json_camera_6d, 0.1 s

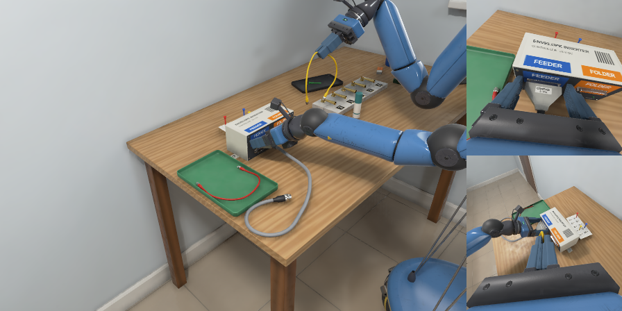R 264 -307 1121, -71 69 10, -37 -50 78, 4. L 98 -54 1168, -51 14 85, 75 -41 52, 81. Base. Camera 681, -6 -83 -56
{"right": {"position": [0.264, -0.307, 1.121], "rotation": [-0.596, -0.520, -0.612, -0.372, -0.497, 0.784], "gripper": 0.004}, "left": {"position": [0.098, -0.054, 1.168], "rotation": [-0.422, -0.901, -0.103, 0.749, -0.411, 0.521], "gripper": 0.081}, "base": [0.000, 0.000, 0.000]}

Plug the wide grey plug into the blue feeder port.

{"right": {"position": [0.265, -0.307, 1.120], "rotation": [-0.595, -0.520, -0.613, -0.371, -0.499, 0.783], "gripper": 0.000}, "left": {"position": [0.099, -0.055, 1.168], "rotation": [-0.419, -0.901, -0.111, 0.750, -0.413, 0.518], "gripper": 0.084}, "base": [0.000, 0.000, 0.001]}
